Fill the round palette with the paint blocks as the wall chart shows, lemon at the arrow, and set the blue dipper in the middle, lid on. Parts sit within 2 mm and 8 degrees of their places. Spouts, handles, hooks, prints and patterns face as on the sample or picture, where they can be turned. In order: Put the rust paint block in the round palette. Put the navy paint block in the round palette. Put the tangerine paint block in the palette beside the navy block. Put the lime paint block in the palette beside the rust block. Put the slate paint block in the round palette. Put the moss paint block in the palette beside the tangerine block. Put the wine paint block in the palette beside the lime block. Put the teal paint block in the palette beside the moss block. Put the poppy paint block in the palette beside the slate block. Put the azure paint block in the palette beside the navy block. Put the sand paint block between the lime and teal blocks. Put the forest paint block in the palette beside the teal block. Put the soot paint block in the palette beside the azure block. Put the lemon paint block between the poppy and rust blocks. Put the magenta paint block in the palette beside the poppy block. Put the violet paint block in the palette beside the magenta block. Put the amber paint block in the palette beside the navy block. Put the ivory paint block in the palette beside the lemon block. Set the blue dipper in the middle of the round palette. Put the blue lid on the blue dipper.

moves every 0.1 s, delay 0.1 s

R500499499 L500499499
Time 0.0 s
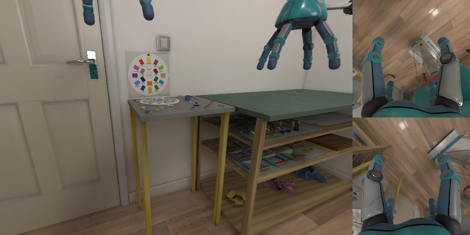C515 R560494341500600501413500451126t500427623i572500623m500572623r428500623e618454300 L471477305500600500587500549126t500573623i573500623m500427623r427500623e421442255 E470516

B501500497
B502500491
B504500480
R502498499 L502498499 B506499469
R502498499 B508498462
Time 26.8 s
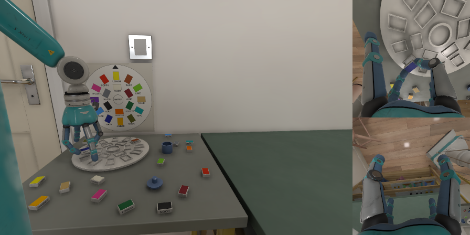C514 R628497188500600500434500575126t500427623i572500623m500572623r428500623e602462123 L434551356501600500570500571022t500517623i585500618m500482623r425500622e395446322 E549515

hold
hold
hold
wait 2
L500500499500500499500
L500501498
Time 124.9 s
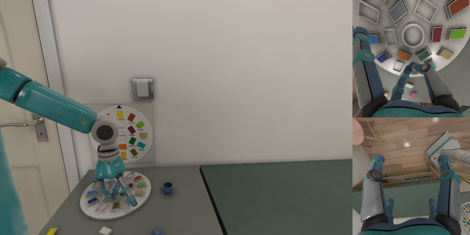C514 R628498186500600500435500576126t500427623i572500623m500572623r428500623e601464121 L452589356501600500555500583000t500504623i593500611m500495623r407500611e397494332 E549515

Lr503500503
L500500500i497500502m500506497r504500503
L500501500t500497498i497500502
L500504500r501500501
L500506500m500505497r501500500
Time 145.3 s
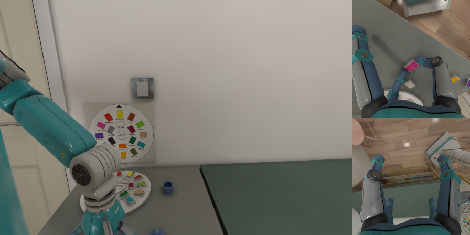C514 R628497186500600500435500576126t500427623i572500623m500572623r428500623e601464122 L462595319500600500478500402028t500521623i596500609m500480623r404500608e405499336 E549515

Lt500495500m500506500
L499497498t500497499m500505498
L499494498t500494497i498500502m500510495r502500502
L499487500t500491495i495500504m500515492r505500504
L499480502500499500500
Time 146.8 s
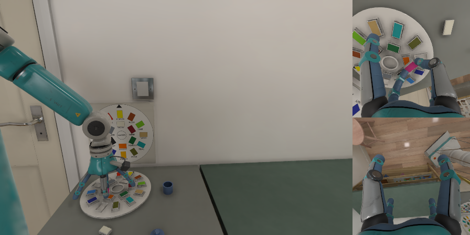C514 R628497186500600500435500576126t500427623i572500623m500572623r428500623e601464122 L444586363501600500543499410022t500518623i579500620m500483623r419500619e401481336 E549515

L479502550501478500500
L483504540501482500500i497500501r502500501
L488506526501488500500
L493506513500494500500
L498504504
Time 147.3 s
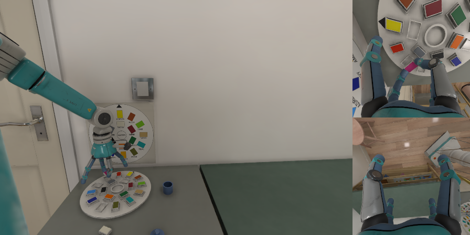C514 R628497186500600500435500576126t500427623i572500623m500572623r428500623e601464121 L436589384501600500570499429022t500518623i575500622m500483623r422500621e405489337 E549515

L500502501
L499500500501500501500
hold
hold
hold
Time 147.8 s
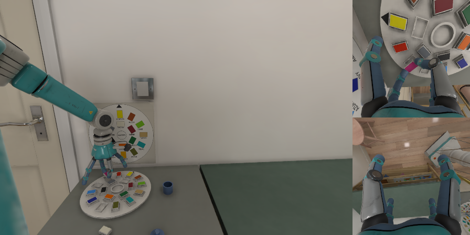C514 R628497186500600500435500576126t500427623i572500623m500572623r428500623e601464121 L435590385500600500571500429022t500518623i575500622m500483623r422500621e405490338 E549515

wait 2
L499500500
L499502500
L499504499
L499505499
L500504499
L500502499
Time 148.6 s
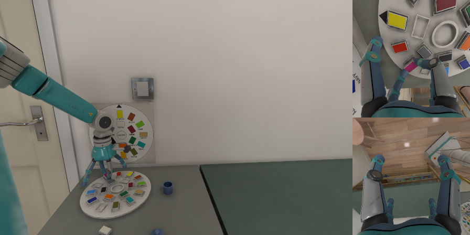C514 R628497186500600500435500576126t500427623i572500623m500572623r428500623e601464121 L435592385500600500571500429022t500518623i575500622m500483623r422500621e405492338 E549515

L500501500
hold
hold
L500498500t500493497m500511496r501500500
Lt500497499m500504499
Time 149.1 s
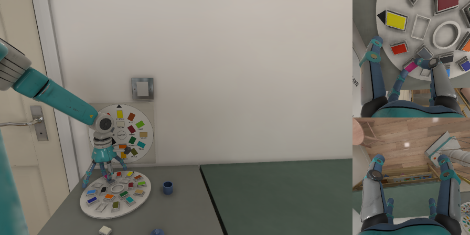C514 R628497186500600500435500576126t500427623i572500623m500572623r428500623e601464122 L435593385500600500571500429022t500518623i575500622m500482623r423500621e406492338 E549515

Lt500501500m500499500r499500500
L499499500t500502500m500498500r499500500
Lt500503499m500498499
Lm500498499
L500496499t500502500i501500499r499500499
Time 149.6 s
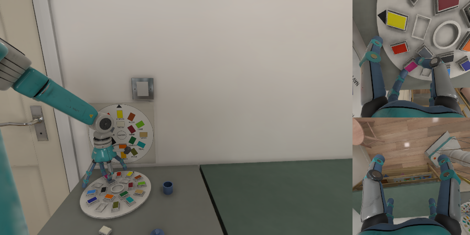C514 R628497186500600500435500576126t500427623i572500623m500572623r428500623e601464122 L435592385500600500571500429028t500521623i575500622m500480623r422500621e406492338 E549515

L500492499t500500501i509500496r493500496
L499486499i514500492r487500492
L499483497r486500491
L498487488i511500492r489500492
L496493475i508500494r495500496
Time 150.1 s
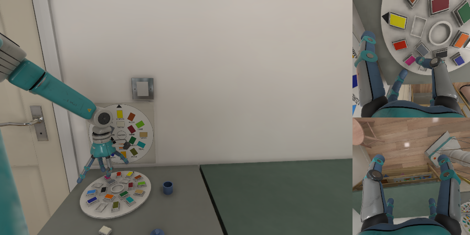C514 R628497186500600500435500576126t500427623i572500623m500572623r428500623e601464121 L435586381500600501571500429029t500521624i590500613m500479623r407500612e403486337 E549515

L493497458r496500496
L491498445500501499500i504500497r497500497
L490498437i503500498
L490499434499501500500
L491499434499501500500i501500499
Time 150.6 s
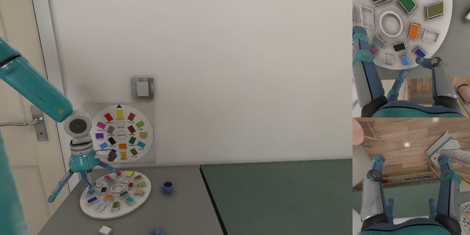C514 R628497186500600500435500576126t500427623i572500623m500572623r428500623e601464122 L430586350501600500569500428029t500521624i596500609m500479623r404500609e396471332 E549515

L490499435
L490499434500501500500
L490500435
L491503442500501500500
L493506452
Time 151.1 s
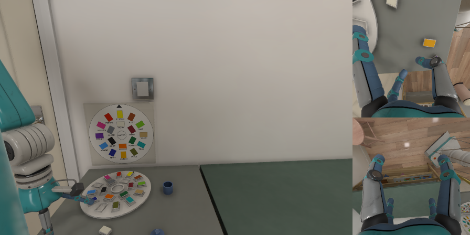C514 R628497186500600500435500576126t500427623i572500623m500572623r428500623e601464122 L424587316501600500568499427029t500521624i596500608m500479623r404500608e393468328 E549515

L496509470
L498510485
L499507494
L499504499
hold
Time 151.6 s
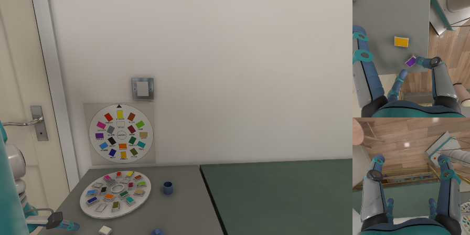C514 R628497186500600500435500576126t500427623i572500623m500572623r428500623e601464122 L423591310501600500568499427029t500521624i596500608m500479623r404500608e390475327 E549515

hold
hold
Lt500505499m500496500
hold
Lt500504500
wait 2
L500500499
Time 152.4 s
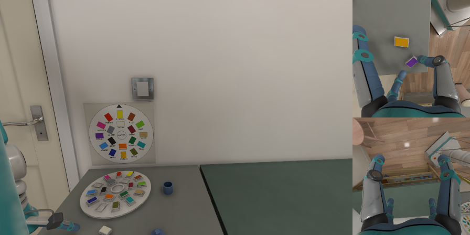C514 R628497186500600500435500576126t500427623i572500623m500572623r428500623e601464122 L423591310501600500568499427038t500526623i596500608m500475623r404500608e390475327 E549515

L500502499
L499505500
L499507500
L500508500
L500507499
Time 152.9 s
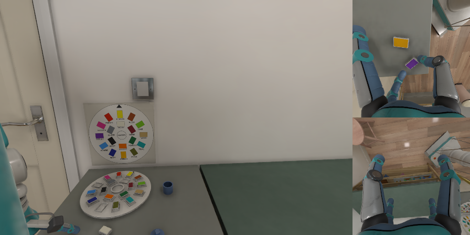C514 R628497186500600500435500576126t500427623i572500623m500572623r428500623e601464122 L423594310501600500568499427038t500526623i596500608m500475623r404500608e389478327 E549515

L500504500
L500501500
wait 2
L499500500500500500500t500495500m500504500
L499499500
Lt500495500m500504500
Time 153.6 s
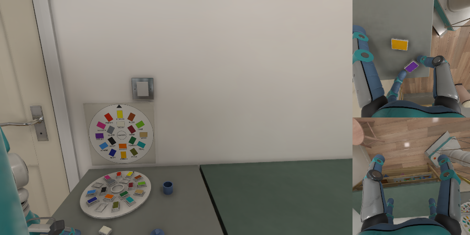C514 R628497186500600500435500576126t500427623i572500623m500572623r428500623e601464122 L423595310501600499568499427032t500522623i596500608m500477623r404500608e389479326 E549515

L500499500t500495500m500504500
Lt500495500m500504500
Lt500495500m500504500
L500497500t500499500m500501500
L500494500t500496498i499500501m500506497r501500501
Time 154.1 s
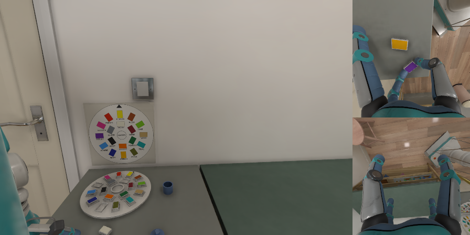C514 R628497186500600500435500576126t500427623i572500623m500572623r428500623e601464122 L423595310501600500568499427025t500518624i596500608m500480624r404500608e389479326 E549515

L500487500t500493496i496500503m500512495r504500504
L499481502t500491495i495500504m500514493r505500504
L500480508500498500500i495500504m500513494r505500504
L502483517500495500500t500491496i495500504m500513494r505500504
L503489533500492500500i495500504r505500504
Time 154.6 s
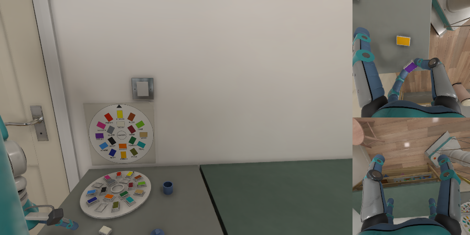C514 R628497186500600500435500576126t500427623i572500623m500572623r428500623e601464122 L423587312501600500570499428022t500517623i591500612m500481622r409500613e392469328 E549515

L504496547500489500500i494500504r506500504
L506498556500486500500i494500504r506500504
L506499560500485499500i494500504r506500504
L506499561500485500500i494500503r506500503
L506499560500485500500i494500503r505500503
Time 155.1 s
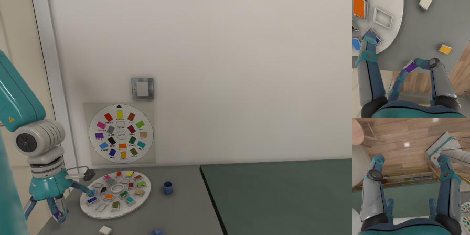C514 R628497186500600500435500576126t500427623i572500623m500572623r428500623e601464121 L427586344501600500586499449022t500517623i583500618m500481623r417500619e395468330 E549515

L506499560500485500500i494500503
L505500558500485500500i495500502r504500502e509522510
L505502550500487500500i496500502r502500501
L504504540500490500500
L501506524501494500500r501500500
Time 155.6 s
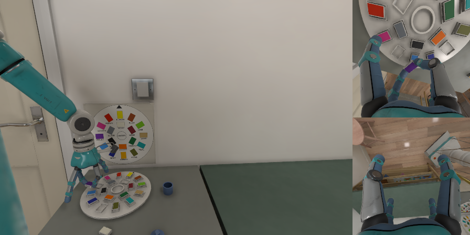C514 R628498186500600501435500576126t500427623i572500623m500572623r428500623e601464121 L430588371501600499595499470022t500517623i576500621m500481623r422500621e399480335 E549515

L500506511501497500500
L500504504
L500502501r502500501
hold
hold
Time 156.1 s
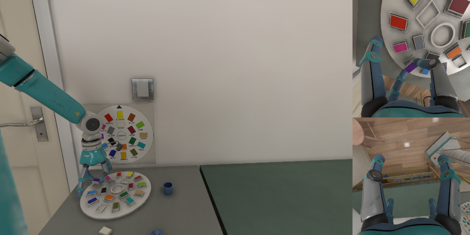C514 R628498186500600500435500576126t500427623i572500623m500572623r428500623e601464121 L430590376501600500597499474022t500517623i575500622m500481623r424500622e400484335 E549515

hold
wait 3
L500500499
L500502499
L500504499
L500505500
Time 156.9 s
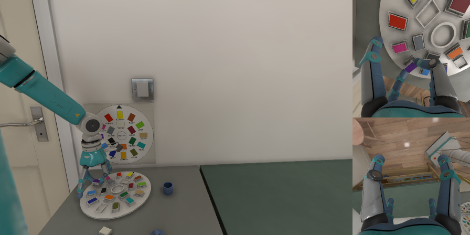C514 R628498186500600500435500576126t500427623i572500623m500572623r428500623e601464121 L430591376501600500597499474022t500517623i575500622m500481623r425500622e400485335 E549515

L500504500
L500502500
hold
L500500500
hold
